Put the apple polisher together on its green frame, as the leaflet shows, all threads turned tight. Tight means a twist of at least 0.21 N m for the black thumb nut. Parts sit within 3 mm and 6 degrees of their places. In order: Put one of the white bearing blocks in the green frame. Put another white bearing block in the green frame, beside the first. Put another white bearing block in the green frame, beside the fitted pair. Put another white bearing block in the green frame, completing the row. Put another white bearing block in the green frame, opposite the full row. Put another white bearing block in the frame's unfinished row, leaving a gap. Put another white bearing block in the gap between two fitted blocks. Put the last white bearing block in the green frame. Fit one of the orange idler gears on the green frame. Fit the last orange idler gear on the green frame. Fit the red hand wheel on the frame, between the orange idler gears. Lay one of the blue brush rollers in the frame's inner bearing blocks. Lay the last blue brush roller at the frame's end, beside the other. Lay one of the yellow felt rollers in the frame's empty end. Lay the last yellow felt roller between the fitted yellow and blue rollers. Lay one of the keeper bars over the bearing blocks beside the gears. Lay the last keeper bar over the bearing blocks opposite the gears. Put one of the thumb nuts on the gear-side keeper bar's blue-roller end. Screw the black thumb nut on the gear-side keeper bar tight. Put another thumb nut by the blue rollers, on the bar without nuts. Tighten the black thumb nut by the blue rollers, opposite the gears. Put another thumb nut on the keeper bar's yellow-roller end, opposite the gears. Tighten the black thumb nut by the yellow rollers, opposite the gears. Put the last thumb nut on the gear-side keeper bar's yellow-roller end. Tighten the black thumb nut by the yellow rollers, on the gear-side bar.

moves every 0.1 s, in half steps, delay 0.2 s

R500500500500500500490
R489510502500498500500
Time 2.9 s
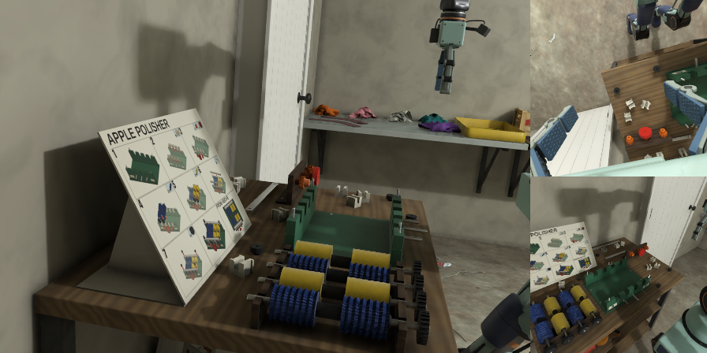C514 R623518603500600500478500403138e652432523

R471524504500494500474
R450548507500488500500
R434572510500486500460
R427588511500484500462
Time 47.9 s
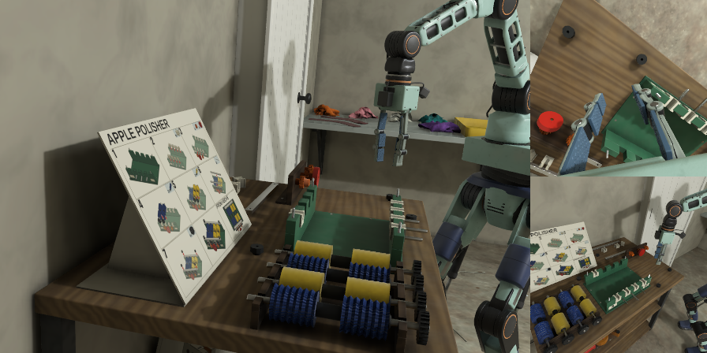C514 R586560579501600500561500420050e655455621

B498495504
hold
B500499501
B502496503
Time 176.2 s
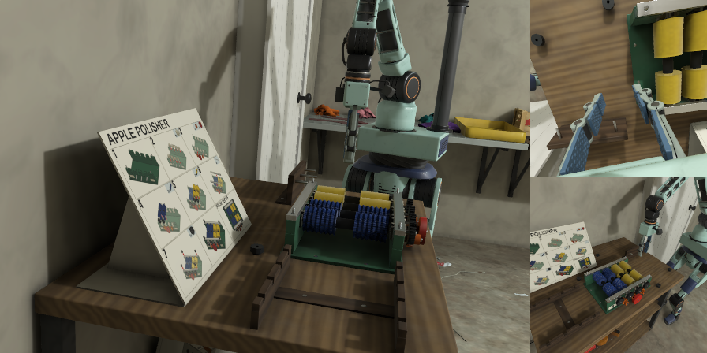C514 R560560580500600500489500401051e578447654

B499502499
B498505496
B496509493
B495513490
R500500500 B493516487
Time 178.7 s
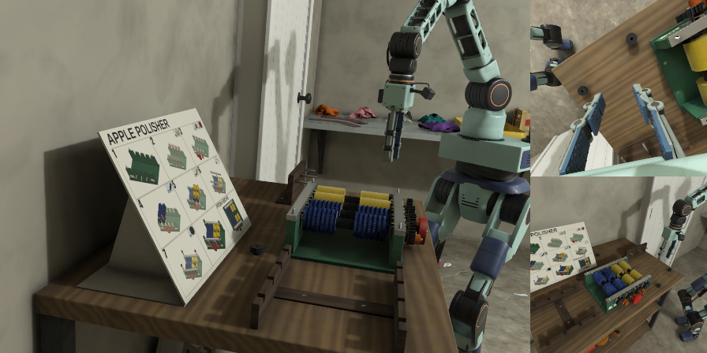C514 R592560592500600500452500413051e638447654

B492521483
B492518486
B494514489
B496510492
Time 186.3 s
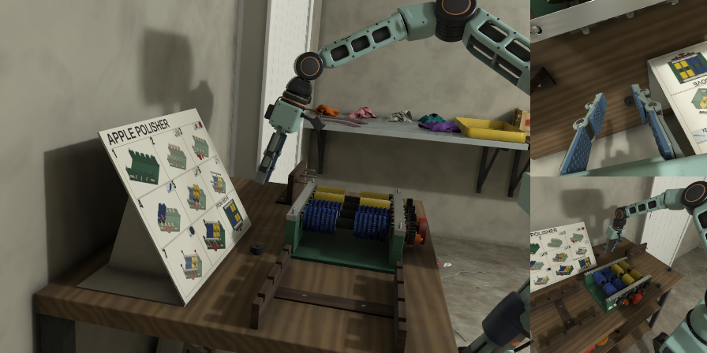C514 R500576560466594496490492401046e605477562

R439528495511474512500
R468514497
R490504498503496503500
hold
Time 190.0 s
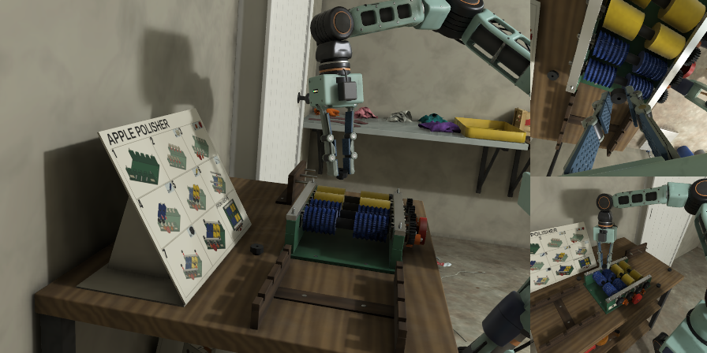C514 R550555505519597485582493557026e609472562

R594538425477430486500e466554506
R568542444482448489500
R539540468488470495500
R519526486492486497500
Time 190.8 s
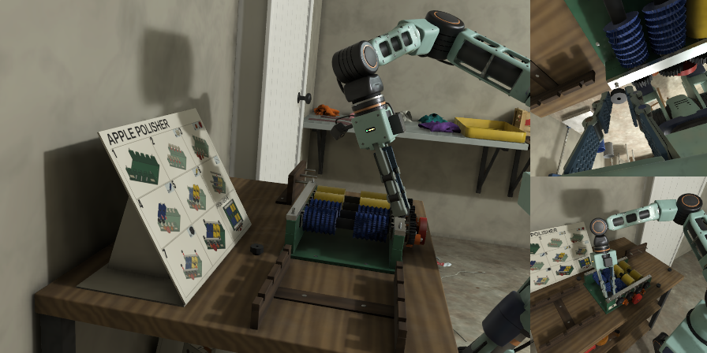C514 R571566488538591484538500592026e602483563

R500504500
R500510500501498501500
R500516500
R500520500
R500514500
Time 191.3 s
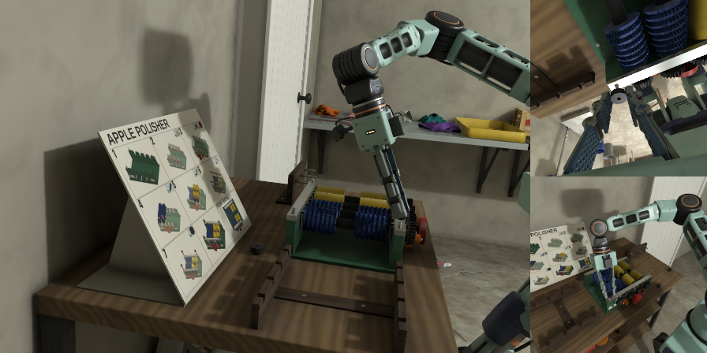C514 R571568488537592485537500593026e601484562

hold
hold
R499502499
R499506499500498500510
R500506500
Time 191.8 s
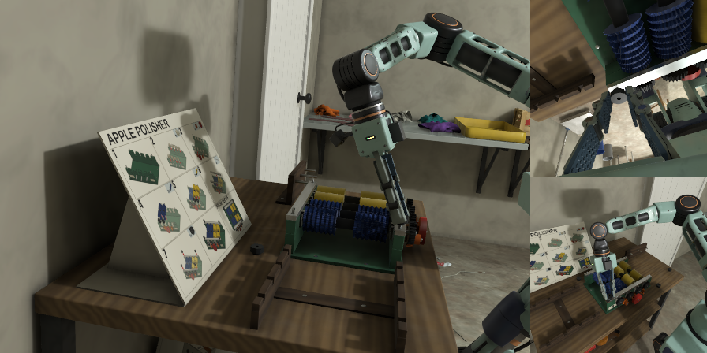C514 R571569488537592485538500593026e601485562

R500502500500500500500
hold
R500500500500500503500
R503500500505500514500
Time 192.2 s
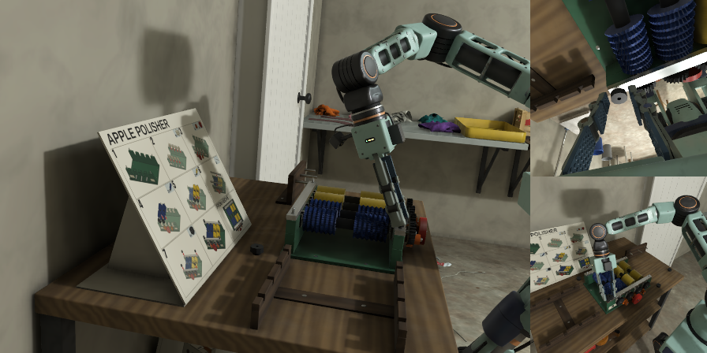C514 R571570488537592486537500593036e601485562

R504500499511500528500
R506500498514500533500e531448496
R506500498514500533500
R506500498512500532500
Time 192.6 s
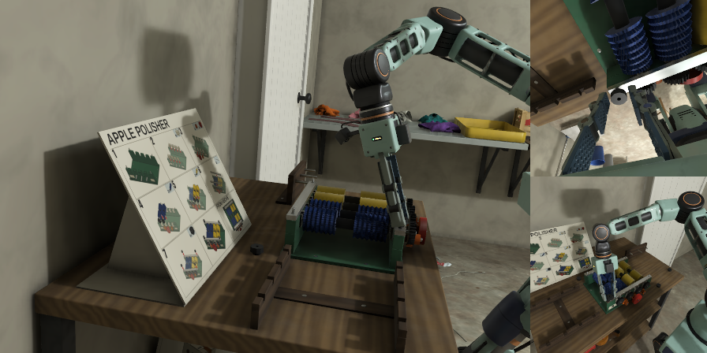C514 R571570488524597491537500593036e605477562

R504500499511500530482
R503500500507500520500
hold
hold
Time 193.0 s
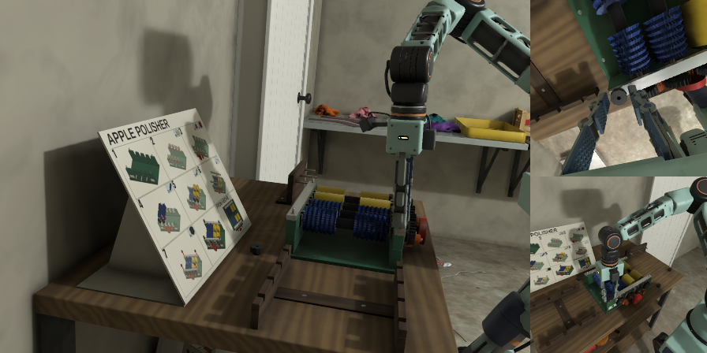C514 R572571487501600500537500593031e611466558

R499500501499508499500
R499500501499550499500
R499500501500594500500e513464472
R500500500501616499500
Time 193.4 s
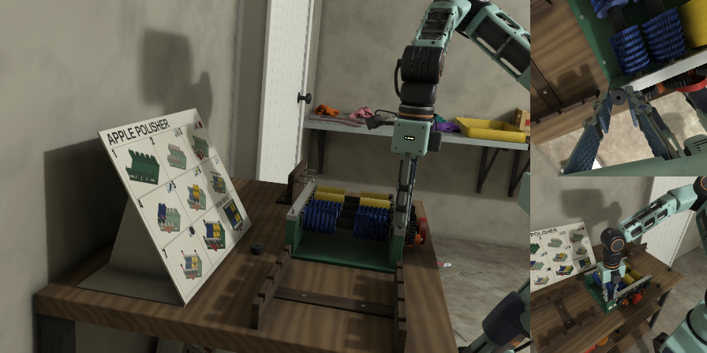C514 R572571487500600500543500590026e612465557

R499500501501620499500
R499500501501618499500e523454453
R499500501501620499500
R499500501501620499500e518462451
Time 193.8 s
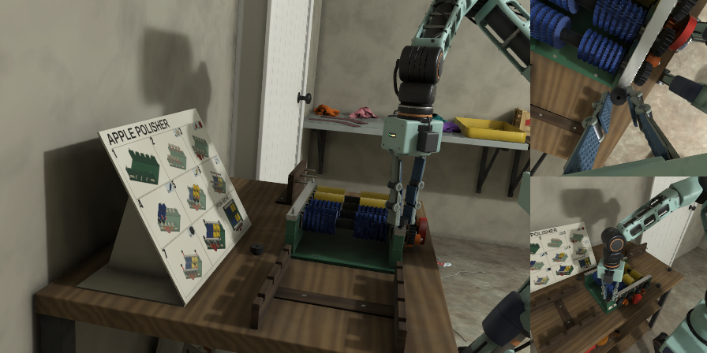C514 R573571487500600499596500527026e616455548

R499500501501618499500
R499500501501616499500
R499498501501618499500e517472453
R499498501501618499500
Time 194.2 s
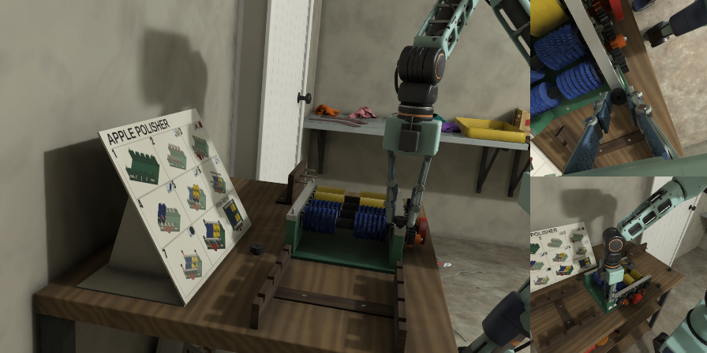C514 R573571487500600499582500442026e621447537

R499498501500618500500
R499498501500618500500
R499498501500618500500e514486461
R499498501500618500500
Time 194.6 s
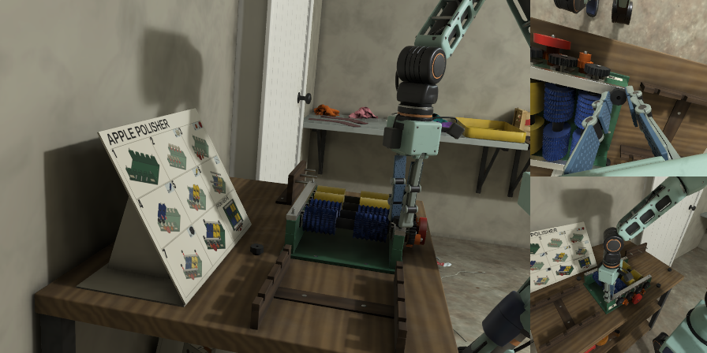C514 R573571487500600500507500400026e624442527

R499498501500616500500
R497498500500618500500
R497498500500618500500e509494471
R497498500500618500500
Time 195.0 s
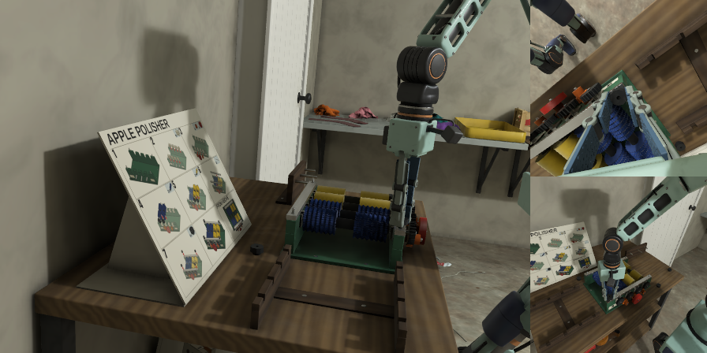C514 R573571487500600499427500432026e627439519

R497498500500618500500
R497498500500618500500
R497498500500618500500
R497498500500618500500e502498482
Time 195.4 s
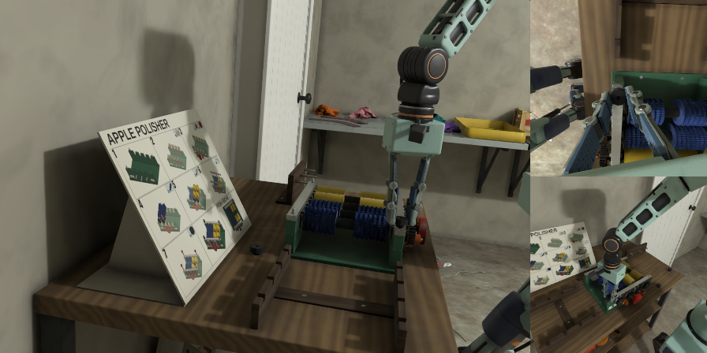C514 R573571487500600500401500514026e629438513

R496498501499610499510
R496498501499570499500
R496498501500526500500
hold
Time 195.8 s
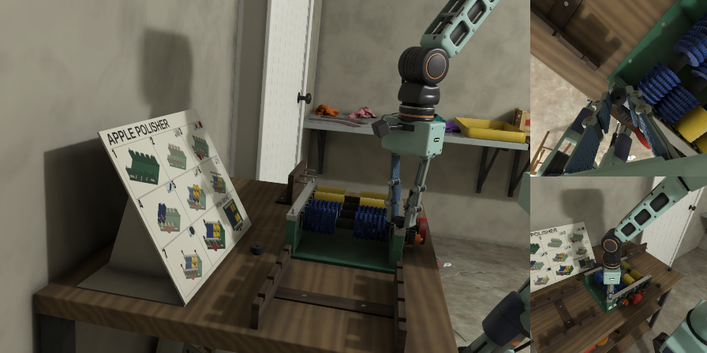C514 R573571487500600500443500582029e629438510

R501500499500490500500
R501500499500450500500
R501500499500406500500
R500502500500386500500
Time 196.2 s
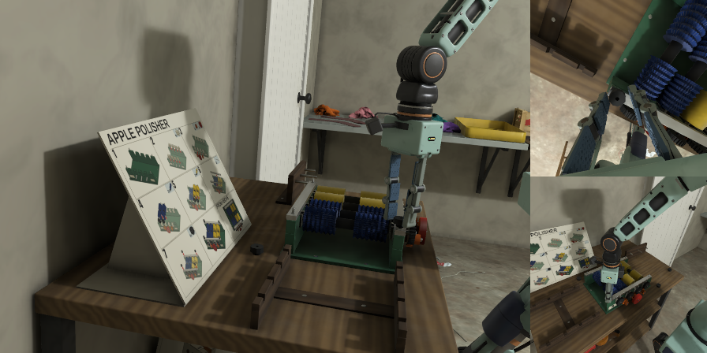C514 R572571488500600500441500581036e629438511

R500502500501382501500
R500500500501382501500
R500500500500380500500
R500500500500382500500
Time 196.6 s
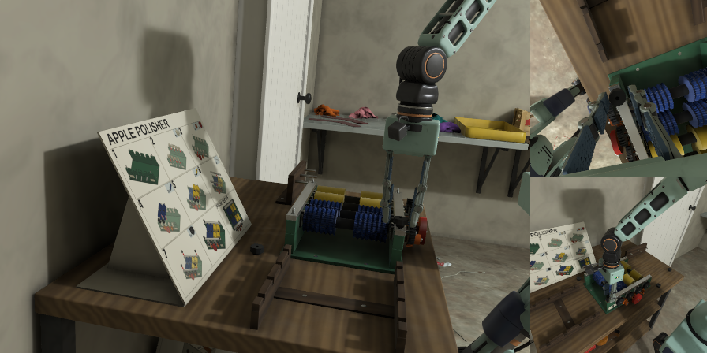C514 R572571487500600500400500510036e628438515

R500500500500382500500
R503500500500382500500e488510535
R500500500500382500500
R500500500500382500500
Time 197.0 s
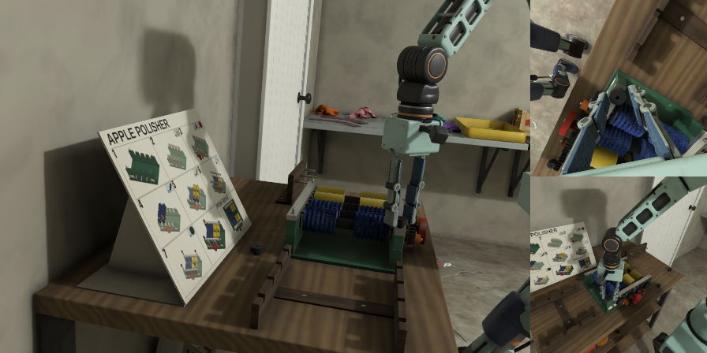C514 R572571487500600500430500428036e626440521

R500500500500382500500
R500502500500382500500e485518543
R500502500500382500500
R500500500500382500500
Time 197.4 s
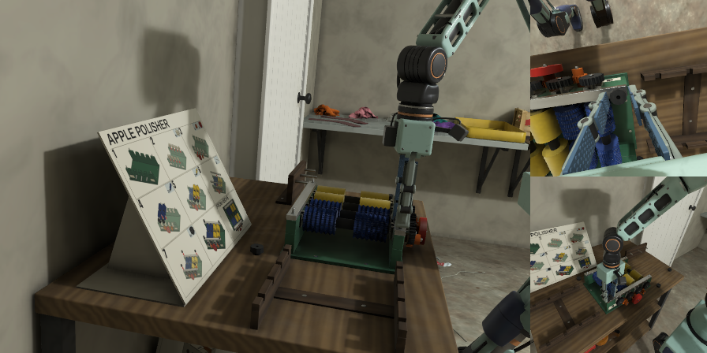C514 R572571487500600500511500401036e624443529

R500500500501382501500e483524547
R500500500500382500500
R501500501500384500500
R500502500500384500500
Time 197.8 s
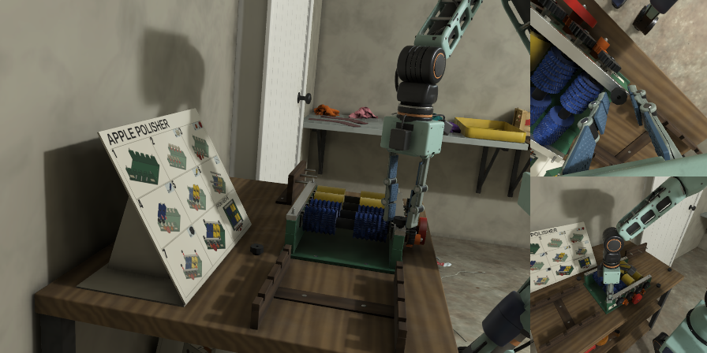C514 R572571487500600500584500446036e620448539

R501502499500382500500e477540550
R500500500500382500500
R501500501500382500500
R501502499500380500500e478548544
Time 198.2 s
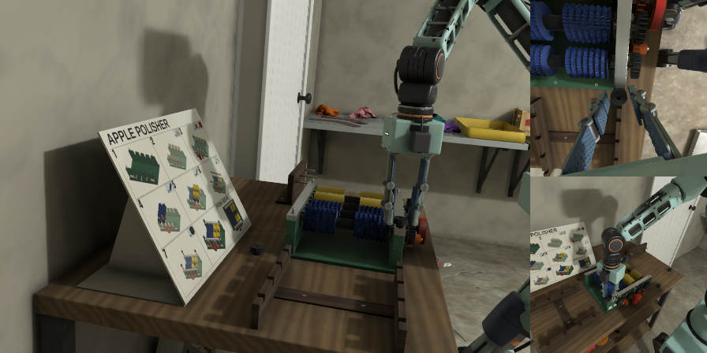C514 R572571487500600500595500531036e616456549

R500502500500382500500
R500500500500382500500
R500500500500390500482e481548533
R500502500500432500500
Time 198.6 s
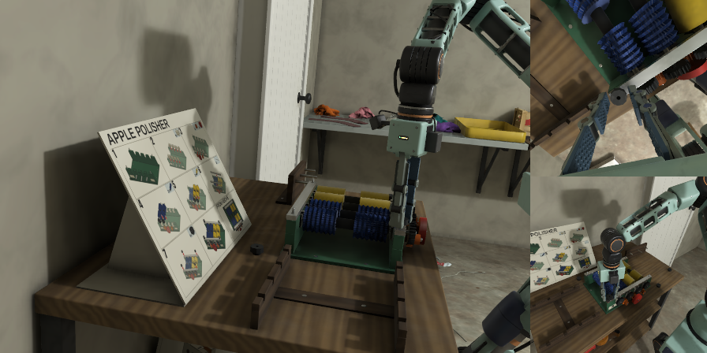C514 R572571488500600500535500594036e611466558

R500502500500474500500
hold
hold
hold
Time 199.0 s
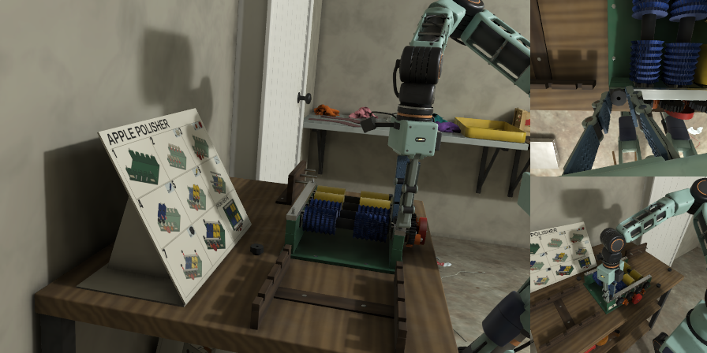C514 R572571487500600500494500600026e610470560

R500500500500550500500
R500500500500600500500
R500500500500616500500e519454467
R500500500500618500500
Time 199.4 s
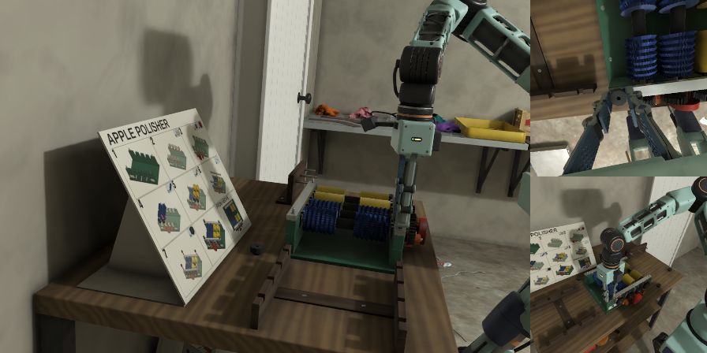C514 R572571487500600500530500595026e611465557

R500500500500618500500
R500500500500616500500e519458459
R500500500501618499500
R500500500500620500500
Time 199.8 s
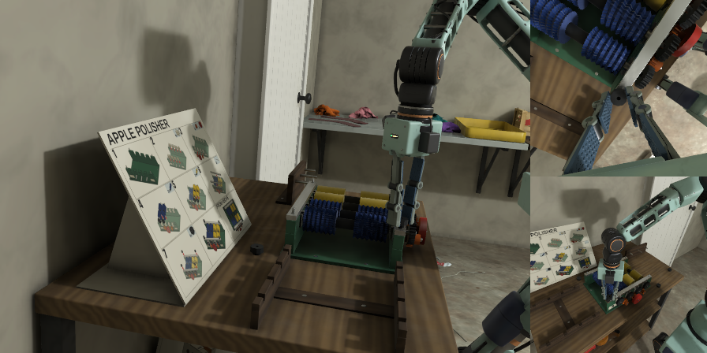C514 R572571488500600500593500538026e616456549

R500500500500618500500e521464452
R499498499501618499500
R497498500501618499500
R497498500500620500500e515474454
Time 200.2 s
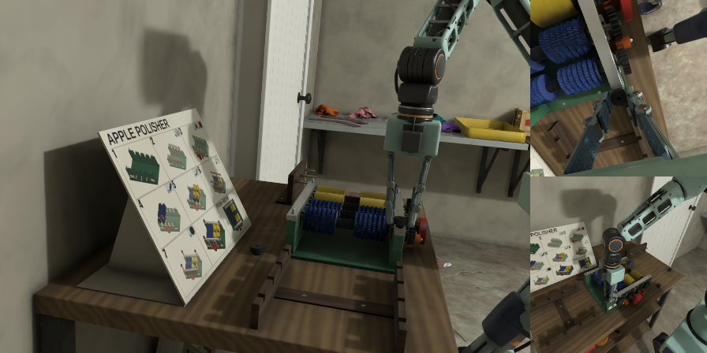C514 R573571487500600500588500452026e620448538

R497498500500620500500
R497498500500618500500
R497498500500616500500
R497498500500616500500e513488464
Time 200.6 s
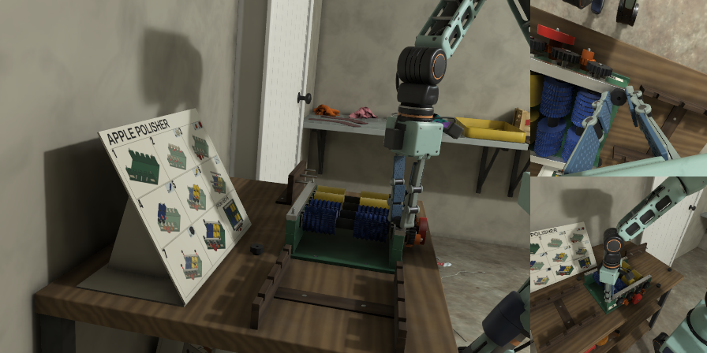C514 R573571487500600500517500401026e623442528

R497498500500618500490
R496498501500618500500
R496498501500620500500
R496498501501618501500e509492474
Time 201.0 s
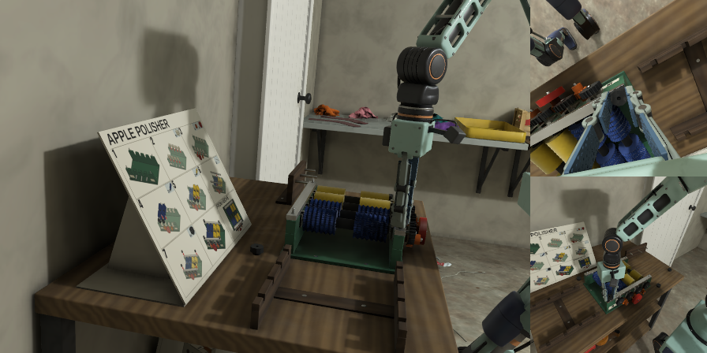C514 R573571487501600500434500425026e626440520

R496498501501618501500
R496498501500618500500
R496498501500618500500
R496498501500618500500
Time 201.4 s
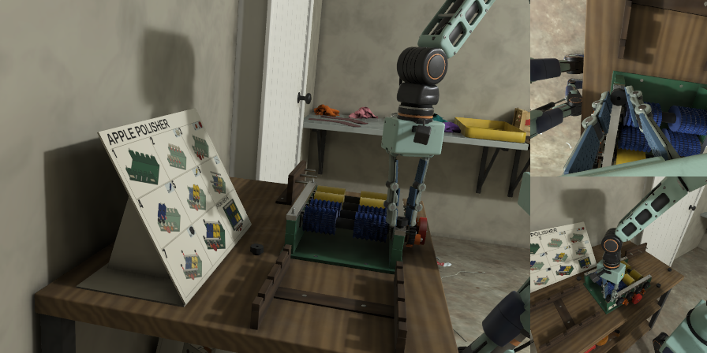C514 R573571487500600500400500504026e628438514

R496498501500618500500
R496498501501608499510
R496498501500566500500
R499498501500524500500
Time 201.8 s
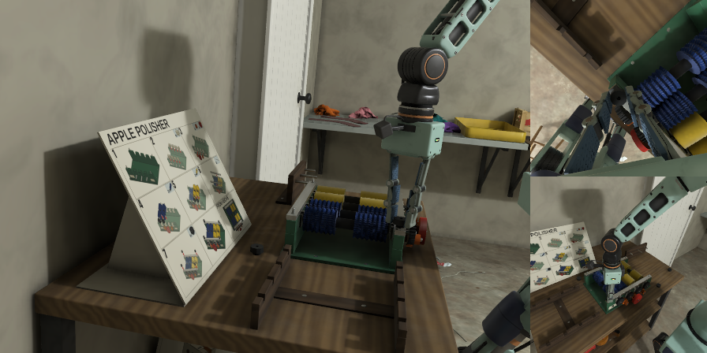C514 R573571487500600500438500578028e629438509

hold
R503500500501492499500
R500502500501452499500
R500502500500408500500
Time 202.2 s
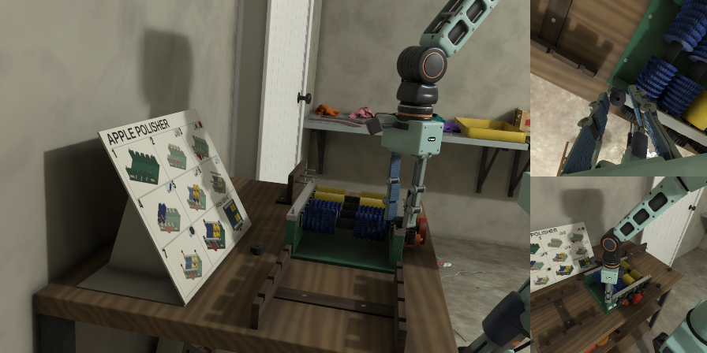C514 R572571487500600500445500584036e630438508

R500500500500390500500
R500500500500386500500
R500500500500384500500e493504528
R501500501500384500500
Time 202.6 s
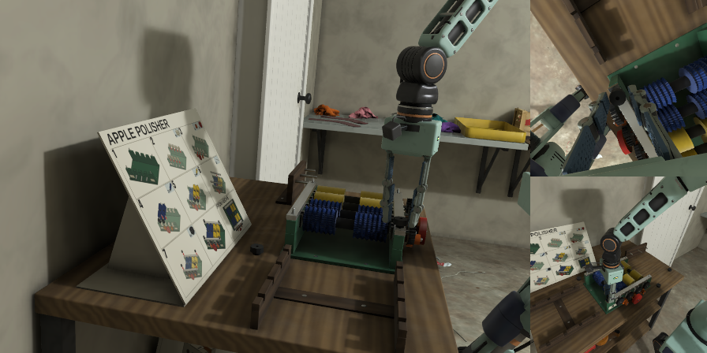C514 R572571487500600500403500524036e628438511

R501500501500388500500
R501500499500388500500
R500502500500386500500e491508532
R500500500500386500500
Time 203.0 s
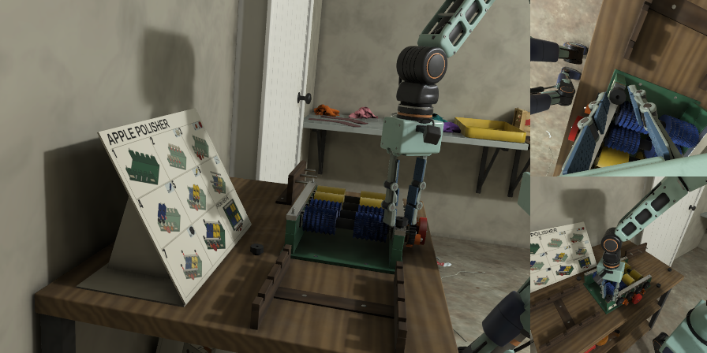C514 R572571487500600500419500442036e627439517

R500500500500386500500
R500500500500386500500
R500500500500386500500e486512539
R500500500500386500500
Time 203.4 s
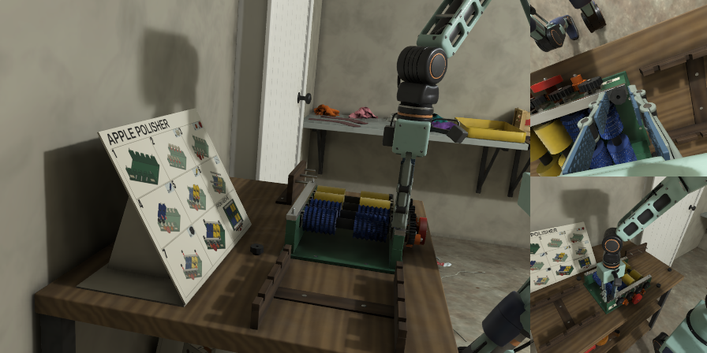C514 R572571487500600500491500400036e625441524

R500502500500386500500
R500502500500388500500e483522544
R500500500500386500500
R500500500500386500500
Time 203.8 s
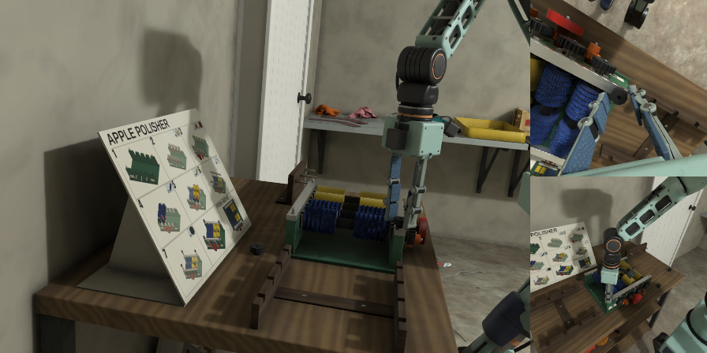C514 R572571487500600500570500428036e622445533

R501500499500386500500
R500502500500388500500e480534550
R501502501500388500500
R500500500500388500500
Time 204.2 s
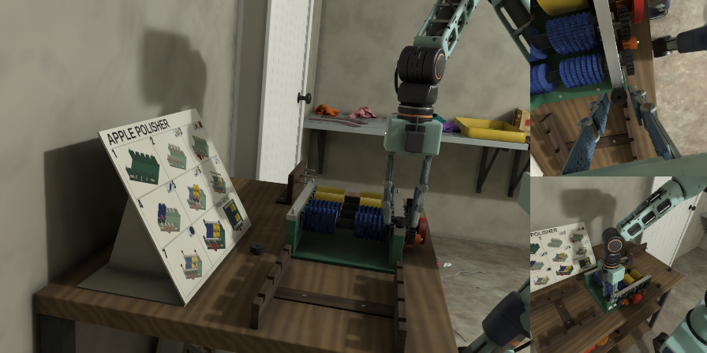C514 R572571487500600500600500506036e618451543

R501500499500388500500e479542546
R500502500500394500482
R500502500500432500500
R500500500500476500500
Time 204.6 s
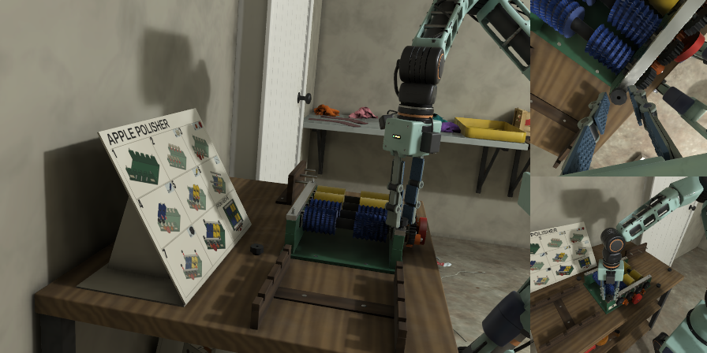C514 R572571488500600500562500578035e614460553

hold
hold
hold
R501500499500548500500
R501500499500596500500
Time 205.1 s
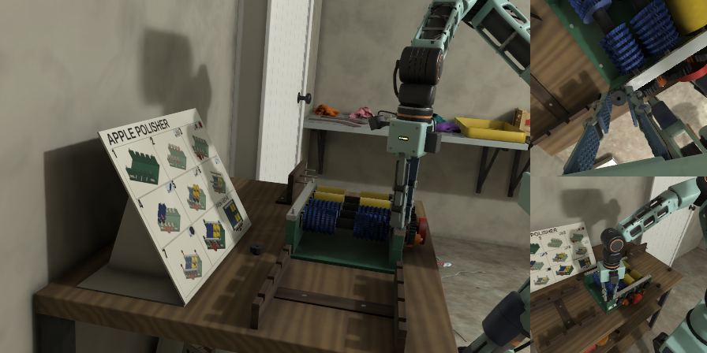C514 R572571488500600500554500584026e613461554

R500500500500614500500e519460459
R500500500500614500500
R500498500500614500500
R499498499500616500500e518466454
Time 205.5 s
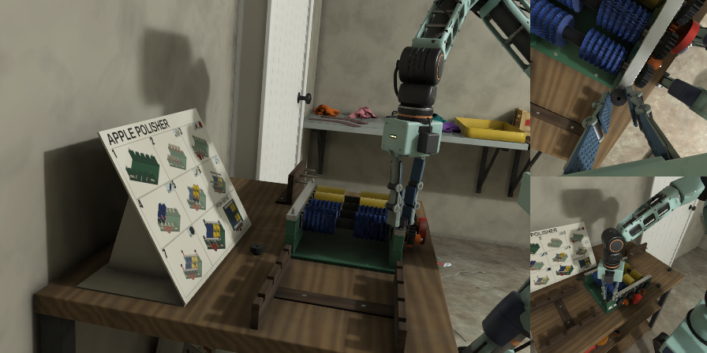C514 R572571488500600500595500533026e617452545

R499498499501614499500
R499498499501612499500
R497498500500614500500
R497498500500614500500
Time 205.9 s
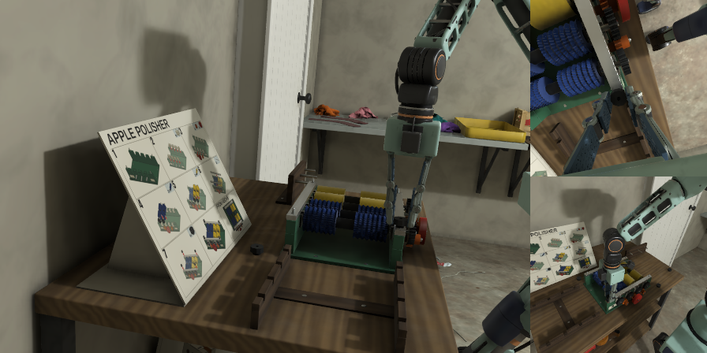C514 R573571488500600500586500450026e621446535

R497498500500614500500e515484463
R497498500500614500500
R497498500500612500500
R496498501500614500500
